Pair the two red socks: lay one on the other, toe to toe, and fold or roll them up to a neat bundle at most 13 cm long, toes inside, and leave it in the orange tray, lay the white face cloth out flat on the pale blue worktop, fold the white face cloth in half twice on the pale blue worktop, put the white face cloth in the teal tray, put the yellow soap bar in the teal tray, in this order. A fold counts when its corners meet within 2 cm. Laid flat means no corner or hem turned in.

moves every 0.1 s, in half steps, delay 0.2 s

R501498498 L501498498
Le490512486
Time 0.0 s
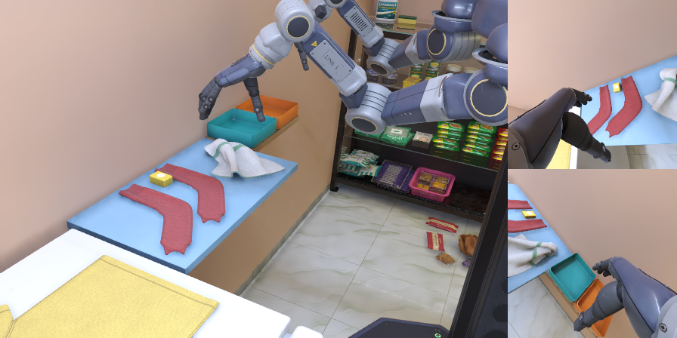C527 R531592603500600500401500514096t515488623i521606624m504606625r487607622l472604602e610590629 L497591497500600500599500486096t515512623i521394624m504394625r487393622l472396602e574591513

Le480530466
Le474538453
Le473536447
Le473532445
Le475528444
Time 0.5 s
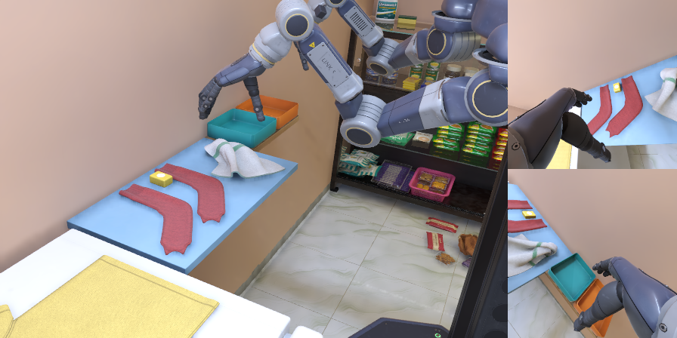C527 R531592603500600500401500514096t515488623i521606624m504606625r487607622l472604602e610590629 L497591497500600499599500486096t515512623i521394624m504394625r487393622l472396602e571596507

Le475524444
Le477518444
Le477514444
Le479510447
hold
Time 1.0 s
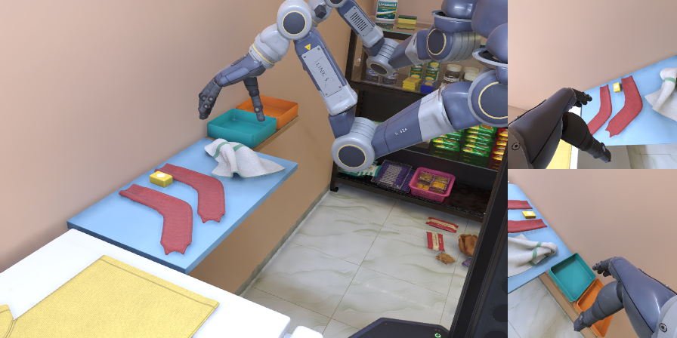C527 R531592603500600500401500514096t515488623i521606624m504606625r487607622l472604602e610590629 L497591497500600499599500486096t515512623i521394624m504394625r487393622l472396602e564603492

hold
hold
R503496497 L501496498
R503486497e498488500 L501486498e499488494
R501468498e498470499 L503470497e499472494
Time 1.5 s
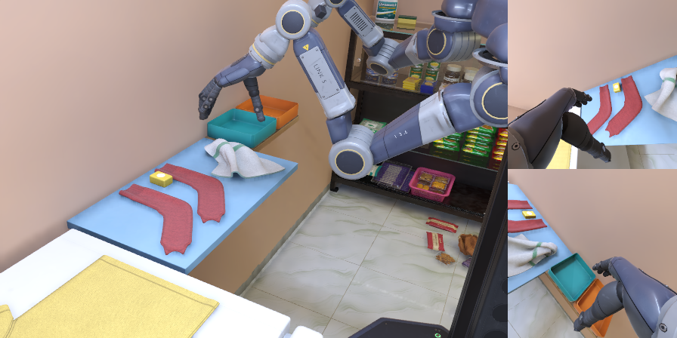C527 R531592603500600500401500514096t515488623i521606624m504606625r487607622l472604602e610590629 L497591497500600500599500486096t515512623i521394624m504394625r487393622l472396602e562605485

R501454498e498458500 L503456495e498458499
R503450497e496454501 L503450497e496454501
R501452498e496456501 L501452498e496456501
R501462498e498462499 L501462498e500462498
R501478498e503474497 L501480498e505476497
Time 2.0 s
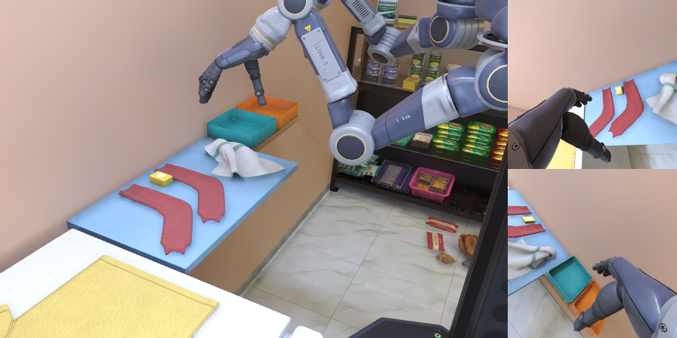C527 R531582603500600500401500514096t515488623i521606624m504606625r487607622l472604602e610581629 L497581497500600500599500486096t515512623i521394624m504394625r487393622l472396602e561596484

hold
hold
L501498498
hold
hold
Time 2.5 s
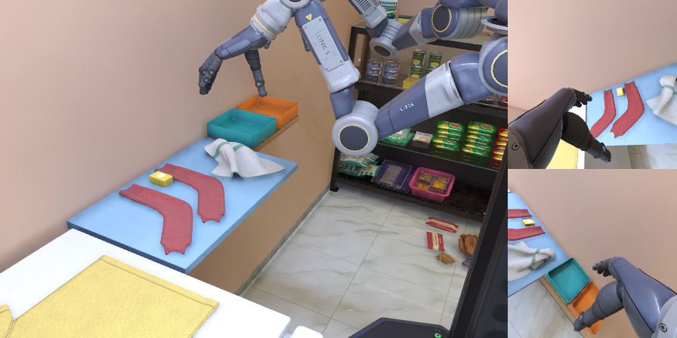C527 R531578603500600500401500514096t515488623i521606624m504606625r487607622l472604602e610576629 L497577497500600500599500486096t515512623i521394624m504394625r487393622l472396602e562591484

L513498495
L523498493
L518500496
hold
L501498498
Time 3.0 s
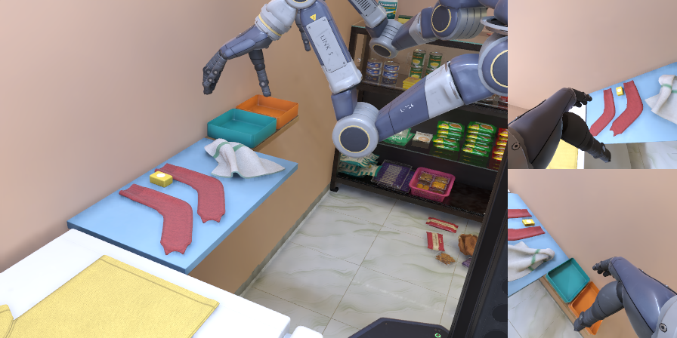C527 R531578603500600500401500514096t515488623i521606624m504606625r487607622l472604602e610576629 L500577496500600500599500486096t515512623i521394624m504394625r487393622l472396602e562592484

hold
hold
hold
L505498495
hold
L503498495
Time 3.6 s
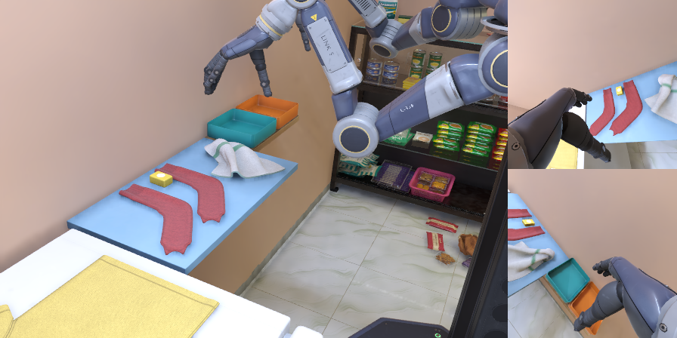C527 R531578603500600500401500514096t515488623i521606624m504606625r487607622l472604602e610576629 L500577497500600500599500486096t515512623i521394624m504394625r487393622l472396602e562592484

hold
hold
hold
B501502498
B506510493
B512520485
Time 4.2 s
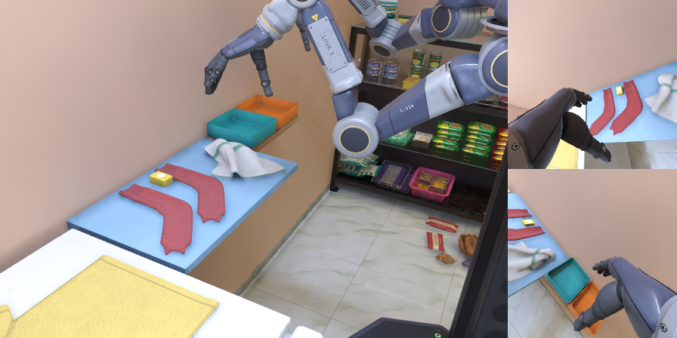C527 R531578603500600500401500514096t515488623i521606624m504606625r487607622l472604602e610576629 L500577496500600500599500486096t515512623i521394624m504394625r487393622l472396602e562592484

B518530477
B523538470
B527545465
B531550461
B533553458
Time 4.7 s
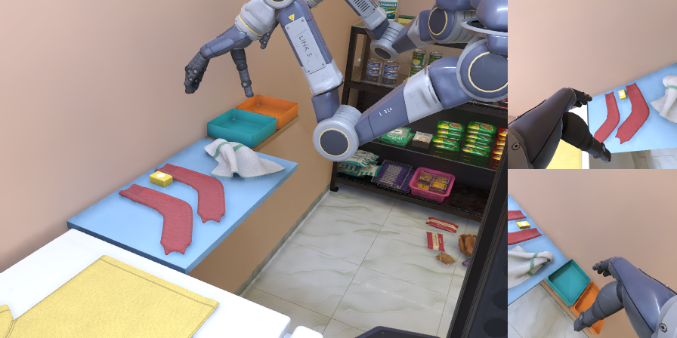C527 R528578600500600500402500521096t515488623i521606624m504606625r487607622l472604602e609575620 L491577495500600500598500479096t515512623i521394624m504394625r487393622l472396602e551592478

B533554457
B533553458
B531550461
B528545465
B523539470
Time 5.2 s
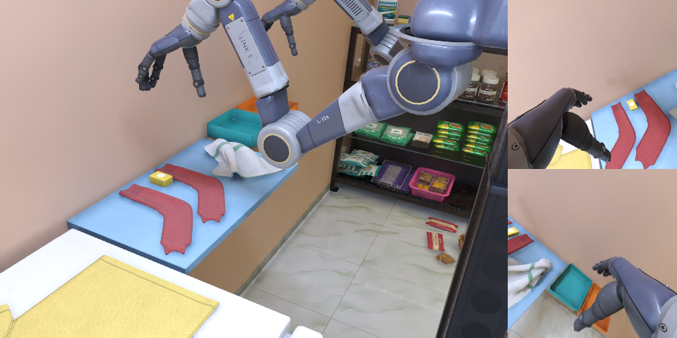C527 R520578591500600500407500538096t515488623i521606624m504606625r487607622l472604602e604576599 L465577494500600500593500462096t515512623i521394624m504394625r487393622l472396602e525592468

B518531476
B512521484
B506510492
hold
hold
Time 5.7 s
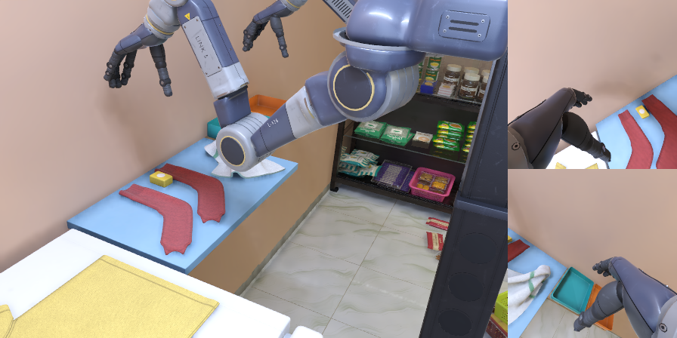C527 R515578586500600500411500546096t515488623i521606624m504606625r487607622l472604602e599576586 L451577495500600500589500454096t515512623i521394624m504394625r487393622l472396602e507592464

hold
hold
hold
hold
hold
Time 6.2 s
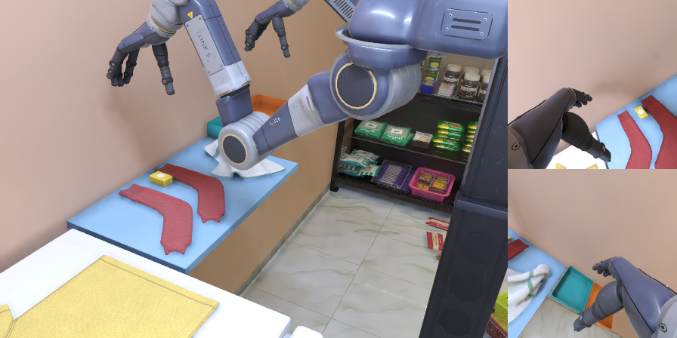C527 R516578587500600500411500546096t515488623i521606624m504606625r487607622l472604602e599576585 L452577496500600500589500454096t515512623i521394624m504394625r487393622l472396602e506592464

R503498498
hold
hold
E502510
E508532
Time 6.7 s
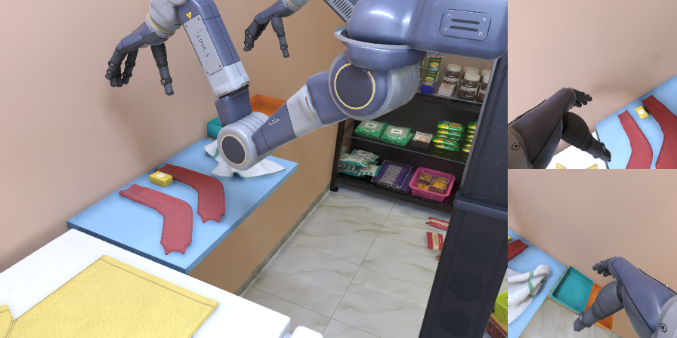C527 R516578587500600500411500546096t515488623i521606624m504606625r487607622l472604602e599576585 L452577496500600500589500454096t515512623i521394624m504394625r487393622l472396602e506592464

E514556
E516567
E513554
hold
hold
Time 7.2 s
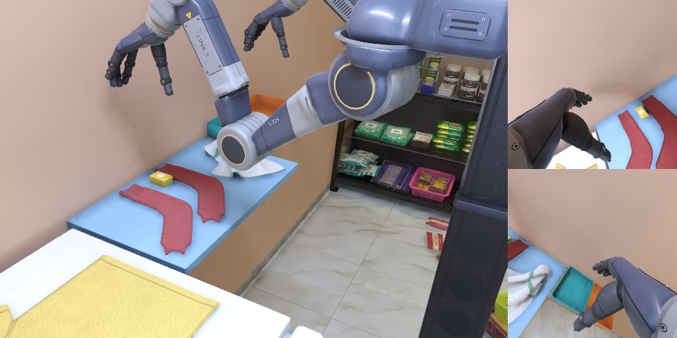C527 R516578587500600500411500546096t515488623i521606624m504606625r487607622l472604602e599576585 L451577496500600500589500454096t515512623i521394624m504394625r487393622l472396602e506592464

hold
hold
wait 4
Li501500500r500511501l500502501
Li502500500m501500500r500542494l502524507
Lm502500500r502564467l506554496
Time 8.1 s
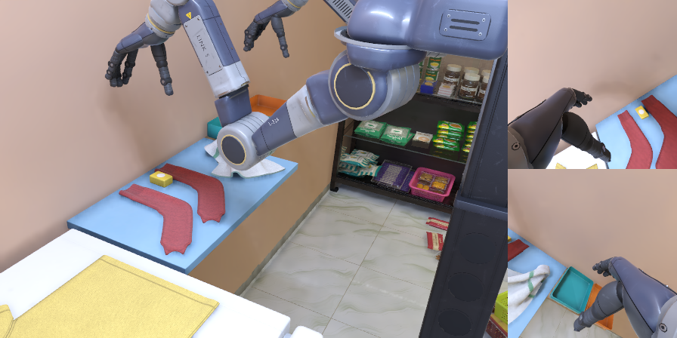C527 R516578587500600500411500546096t515488623i521606624m504606625r487607622l472604602e599576585 L451577496500600500589500454096t515512623i521394624m504394625r487393622l472396602e506592464

Li502500500r503553448l507562468
Lr502525452l504540454
Ll502514464
hold
Lr500500498l501500497
